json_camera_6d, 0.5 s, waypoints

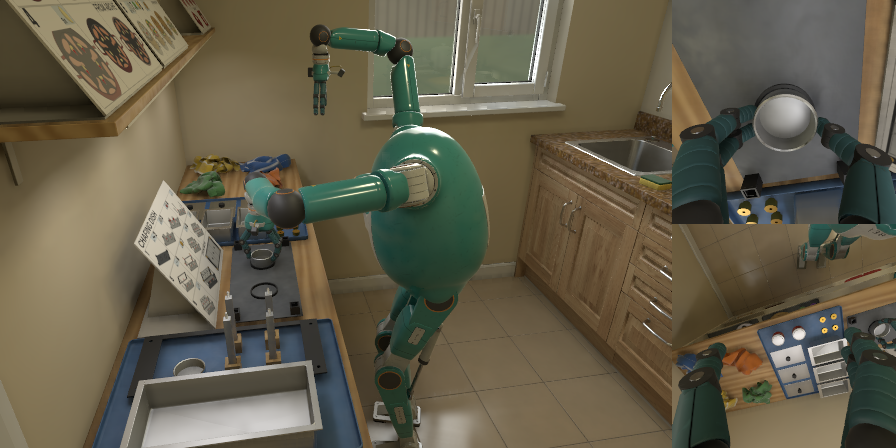R -50 -419 1713, 1 90 44, -10 43 -90, 126, tips 0 -75 146, 12 74 147, -12 74 147. L -230 95 1499, 1 90 43, -100 -3 9, 61, tips 0 42 145, 12 -37 147, -12 -37 147. Base. Camera 775, -1 -90 -43
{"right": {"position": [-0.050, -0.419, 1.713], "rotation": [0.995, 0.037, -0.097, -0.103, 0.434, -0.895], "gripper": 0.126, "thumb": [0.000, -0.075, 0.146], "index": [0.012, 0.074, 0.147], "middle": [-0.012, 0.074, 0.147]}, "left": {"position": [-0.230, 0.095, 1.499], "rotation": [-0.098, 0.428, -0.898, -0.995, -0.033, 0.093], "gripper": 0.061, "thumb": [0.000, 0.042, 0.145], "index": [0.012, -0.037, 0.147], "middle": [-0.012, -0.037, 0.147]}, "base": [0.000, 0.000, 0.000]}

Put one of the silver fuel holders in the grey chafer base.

{"right": {"position": [-0.050, -0.419, 1.713], "rotation": [0.995, 0.037, -0.097, -0.103, 0.434, -0.895], "gripper": 0.126, "thumb": [0.000, -0.075, 0.146], "index": [0.012, 0.074, 0.147], "middle": [-0.012, 0.074, 0.147]}, "left": {"position": [-0.229, 0.102, 1.503], "rotation": [-0.098, 0.428, -0.898, -0.995, -0.033, 0.093], "gripper": 0.046, "thumb": [0.000, 0.028, 0.144], "index": [0.012, -0.026, 0.145], "middle": [-0.012, -0.026, 0.145]}, "base": [0.000, 0.000, 0.000]}
